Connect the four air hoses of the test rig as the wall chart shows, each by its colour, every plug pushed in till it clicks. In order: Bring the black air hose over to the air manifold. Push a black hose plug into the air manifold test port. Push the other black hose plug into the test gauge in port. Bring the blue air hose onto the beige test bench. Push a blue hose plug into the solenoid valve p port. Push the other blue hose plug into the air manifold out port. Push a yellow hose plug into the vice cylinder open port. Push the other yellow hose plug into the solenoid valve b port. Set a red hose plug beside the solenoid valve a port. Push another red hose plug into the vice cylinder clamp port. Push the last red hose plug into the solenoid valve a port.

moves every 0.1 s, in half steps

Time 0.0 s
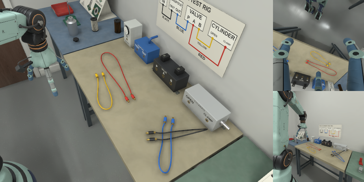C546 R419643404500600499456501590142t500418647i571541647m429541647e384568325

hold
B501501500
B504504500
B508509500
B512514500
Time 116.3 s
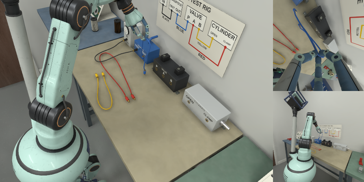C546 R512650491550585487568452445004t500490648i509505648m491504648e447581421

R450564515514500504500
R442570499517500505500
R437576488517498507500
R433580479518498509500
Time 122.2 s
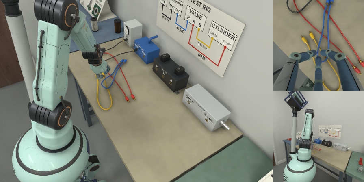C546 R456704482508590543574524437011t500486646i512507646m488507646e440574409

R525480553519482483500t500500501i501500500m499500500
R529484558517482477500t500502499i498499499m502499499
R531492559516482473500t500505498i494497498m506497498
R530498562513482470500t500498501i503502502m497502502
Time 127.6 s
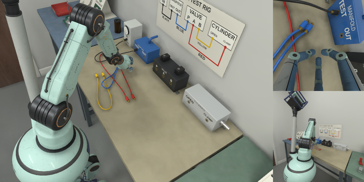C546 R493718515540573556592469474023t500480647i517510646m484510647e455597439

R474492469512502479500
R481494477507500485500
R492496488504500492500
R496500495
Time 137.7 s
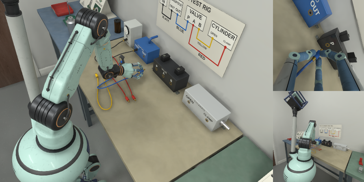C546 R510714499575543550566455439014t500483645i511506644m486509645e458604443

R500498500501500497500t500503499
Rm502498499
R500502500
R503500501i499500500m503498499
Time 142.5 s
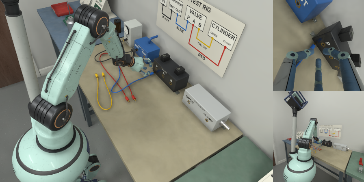C546 R520710499567564538571461441028t500478646i520511646m481511646e460596435

R462486483
R472496493499504503500
R480504498
R485514501501504502500
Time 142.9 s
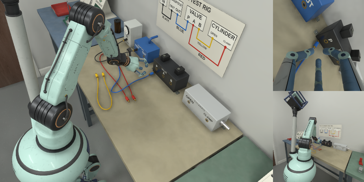C546 R515710498567565536570462439029t500478646i520511646m481511646e457593434

R490520501
R494520500
R495514498
R495510498
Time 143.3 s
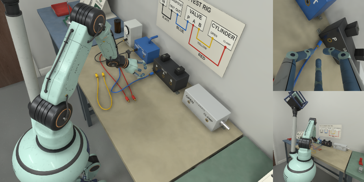C546 R513713498567565535569463438029t500478646i520511646m481511646e457596436

hold
R500502500
hold
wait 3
R517504507498498501500
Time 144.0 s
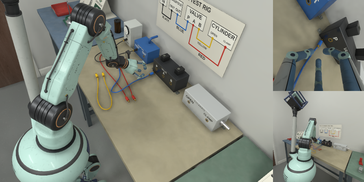C546 R513714498567566535569463438029t500478646i520511646m481511646e457596436

R534508514498496501500
R542510517500490500500
R540512518502484499500
R538512517499484498500
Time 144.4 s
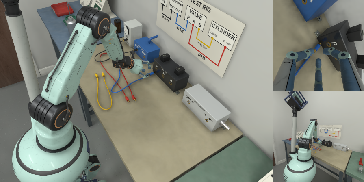C546 R521716501564566539573463443029t500478646i520511646m481511646e462599437

R532514514499484498500
R524516513500486500500
R520514510502490499500
R511514507
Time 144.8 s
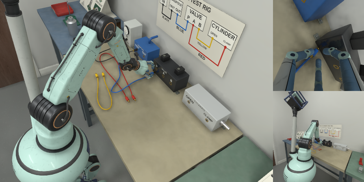C546 R526719504561566545578462450029t500478646i520511646m481511646e467603437

R506514504
R503514503
R500518500
R499518498
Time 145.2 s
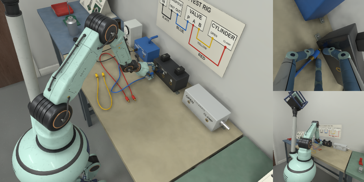C546 R528723505560565546578462451029t500478646i520511646m481511646e468606439

R500516500t500503500i497499500m503498500
R500512500t500502500i496498499m503498499
R500514500t500504499i492496497m507495497
Rt500506498i489494495m509494496
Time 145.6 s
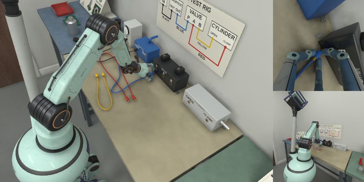C546 R527724505560565546578462451019t500483645i516509645m485510645e469607439

R501512497
R501510497498500501500m506494497
Rm506493496
hold
Rm506493497
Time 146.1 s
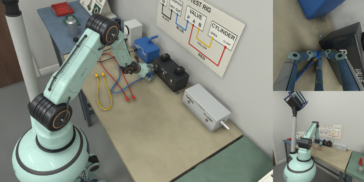C546 R527725505560565547579462451012t500486644i510506642m487510644e469608440

R501508497
R501502497500500500500
R501496497501500497500
R499490498507500489500
R497484497512500481500t500504499i500501501m504494497
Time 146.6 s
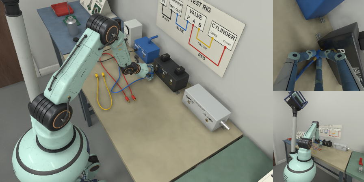C546 R527723505562562548577461450011t500484645i508505642m488509645e468607440

R497478497514500480500t500503499i502501502m502495499
R497472497514500480500t500504499
R497466499513500483500t500502500i504502502m499497500
R497466499512500485500t500502499i502501501m501497499
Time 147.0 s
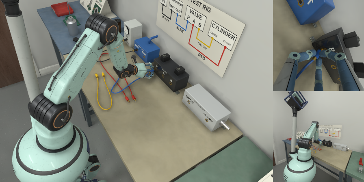C546 R527718504569548553572456446013t500484645i510506643m486508645e468607440

R499480498i502501501
R500494500503502497500t500503499i500500501m503497499
hold
hold
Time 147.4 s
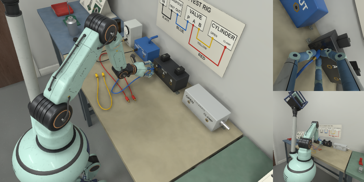C546 R527714504572542555569455444015t500484646i512507645m485508646e467607440

R495490493t500503499i499499499m504497498
R493480486498500501500
R493480486497502503500t500504499i498499499m505496498
R495490491496506508500
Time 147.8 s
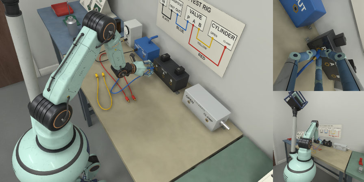C546 R526711502572543554569455444013t500484646i510506644m486509646e466603438

R497500497494508513500
R499506498491508516500
R502512499489506518500
R502514499492504520500
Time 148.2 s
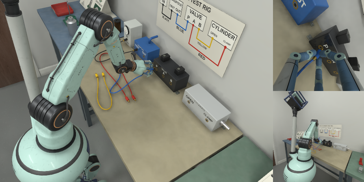C546 R525713501569554547571459443012t500484646i509506644m487509646e464601436

R501514497493502515500t500504498
R501510497495500510500
R500506500496500508500
hold
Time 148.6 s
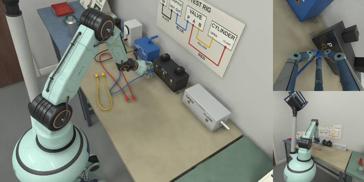C546 R526715501565562544574463443012t500485646i509506644m487509646e464600435

hold
hold
hold
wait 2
R505502502499502503500
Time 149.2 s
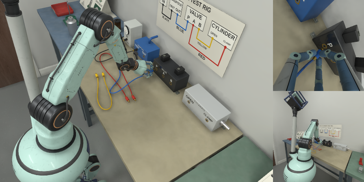C546 R525715501564563544574464443012t500485646i509506644m487509646e464600435

R511500507498504505500
R513500508496506506500
R511500509496504506500
R506500506498502505500
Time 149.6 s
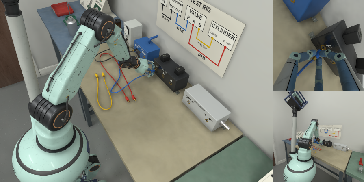C546 R528715502564566540573465442012t500485646i509506644m487509646e465601436

hold
R500498500m503494497
hold
hold
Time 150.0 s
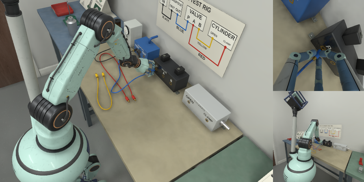C546 R528715503563567540574466442012t500484646i509506644m486509646e465601436

hold
hold
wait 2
R501500502
R503500503
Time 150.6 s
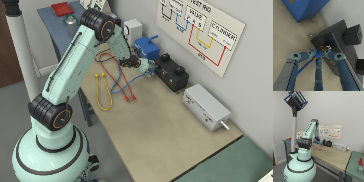C546 R528715503563567540574466442012t500484646i509506644m486509646e465601436

R505502502
R504504501
R504502501
R504500501t500505498i499499499m505495497
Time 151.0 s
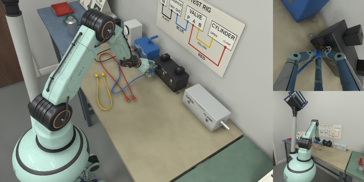C546 R529716503563567540574466442013t500484646i510506644m486508646e465601436

R507500502t500506497i497498498m507495496
R508500504500498500500t500507497i496498498m508494496
R508500504t500508496i496498498m510494495
R508498504t500507497i497498499m508494496
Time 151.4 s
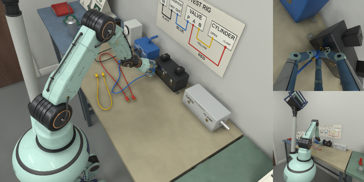C546 R530716503562567540574466442011t500485646i509505643m486508646e466601436

R508498504t500508496i497498499m509494495
R508500506t500509496i496497498m511493494
R508502504
Rt500509496i498498499m511492494
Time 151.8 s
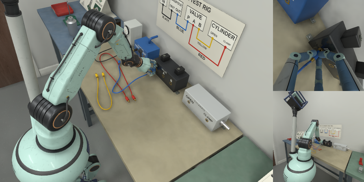C546 R531715504562567540574466442008t500486645i506504642m488508645e466602436

Ri499499500m508492495
hold
hold
R502502499i500499500m507491495
R500500500
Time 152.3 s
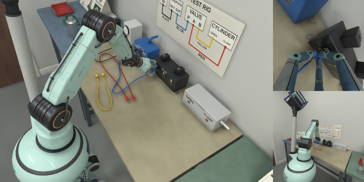C546 R531715504562567540574466442007t500486645i506503642m490508645e466602436

R500498500
hold
R503498501t500506497i500501500m502493498
R503498503t500504498i503503502m499495500
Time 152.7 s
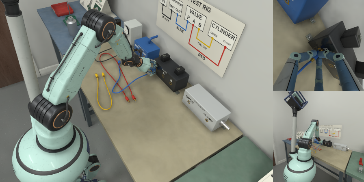C546 R531715504562567540574466442007t500486645i506503642m489508645e466601436

R505498502m500495499
R505500502
R505502502t500504498i499500499m504495497
Rt500505498i497498499m506495497
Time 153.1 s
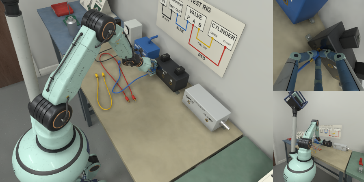C546 R531715504562567540574466442009t500487645i509505644m487507645e466601436

Rt500506498i496498498m508494496
Rt500506497i496497498m509493495
Ri498498498m507495496
R503502501t500501499i501500500m502498499
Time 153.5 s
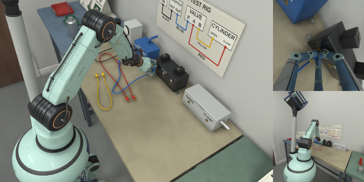C546 R531715504562567540574466442005t500488644i505503641m488507645e466601436

R500502500t500498500i503502501m499500500
R500502500501500497500t500496500i505504502m496501500
R497504499502500495500t500497500
R489508491506500485500i503502501
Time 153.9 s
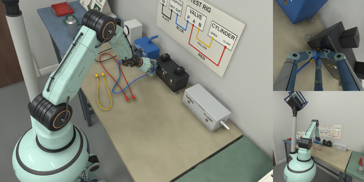C546 R531715504563566541574465442012t500484644i508505643m485508645e466602436

R480512486510502475500
R476516485513502470500
R474520486515502469500
R482516489511502477500i502501500m501500500
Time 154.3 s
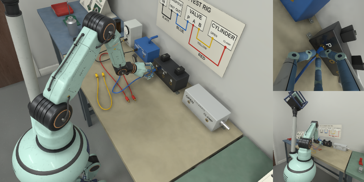C546 R527717501575548545565457438015t500483644i510507644m484508645e466607441

R490510495506502487500i502501500
hold
R497502499
hold
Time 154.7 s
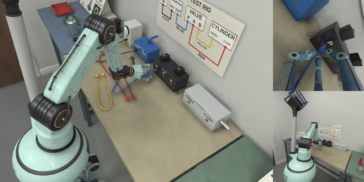C546 R526718501578542546562455436016t500483644i512508644m485508645e465610444

hold
hold
R502502499
R504504499t500500502i501500503m501500502
Rt500499501i501500501m502500500
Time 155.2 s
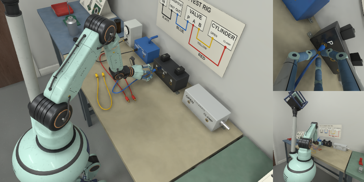C546 R526719500578542546562455436017t500483645i513508644m485508645e466610444

R502502499t500501500i497498499m504498498
Rm504498497
Rt500504499i495497498m505497498
hold
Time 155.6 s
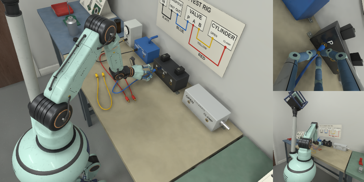C546 R526719500578542546562455436012t500485645i513507645m490506643e466610444

hold
hold
Ri495497498
Rt500502499
hold
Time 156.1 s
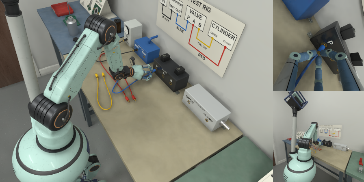C546 R526719500578542546562455436010t500485645i512507645m491505643e466610444

R503498501
R503494503
R506492504
R506494506t500502499
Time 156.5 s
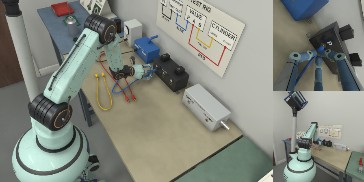C546 R526718501578542546562455436007t500486645i509506644m491505643e466609443

R506496506t500503499i498498499m502499499
R506496504t500504499i498498499m503498499
R510498505
R513498508t500505498i497498498m505496497
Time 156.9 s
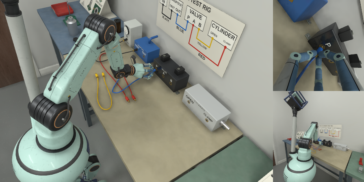C546 R528717502578543546562455436006t500486645i507504643m490506644e466609443

R516498509t500506497i496498498m507496496
R520498510t500502499i501501501m503499499
R523498511
R524502513m502499499
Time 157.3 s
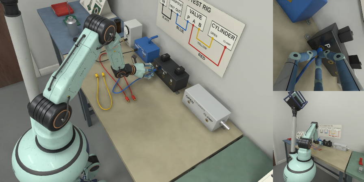C546 R528717502578543546563455437006t500486644i507504643m490505644e466609443

R524502515t500502500
R526502514
R526500514
R524500515
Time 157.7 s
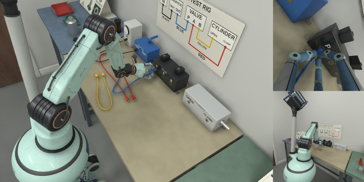C546 R529717502577544546563455437007t500486644i508505643m489506643e466609443

R518500511
R513500506
R507504502
R502504499
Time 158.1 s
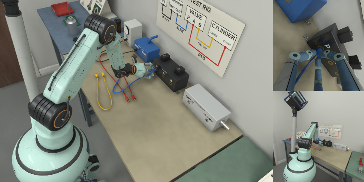C546 R529716502578543546562455436009t500484645i508505643m488505643e466609443

hold
hold
R503498501m503498500
R501496502
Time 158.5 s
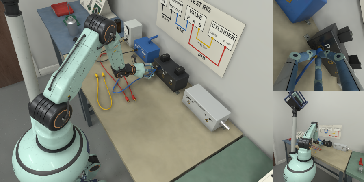C546 R528716502578543546562455436009t500484646i508505643m489506644e466609443

R501494502m504498499
R499492503
R501494504
R504496505m504497498
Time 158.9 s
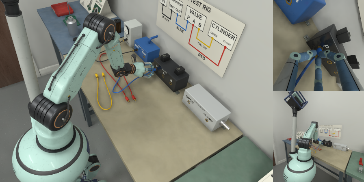C546 R528715502578543546562455436008t500486645i508505643m489506645e465608443

R506498504
R508498504
R510500505m505497498
R511500507
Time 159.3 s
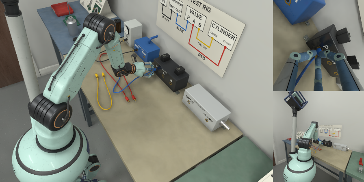C546 R528715503578543546562455436008t500485645i508505643m488505645e465608442

hold
hold
R511500507
R515500507
R516500509
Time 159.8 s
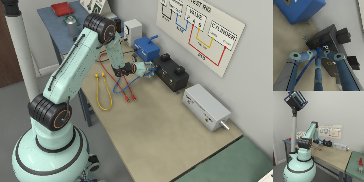C546 R529715503578543546562455436008t500485645i508505643m488505644e466608442

R518502511
R516502509
R516502509m504499499
R517502511
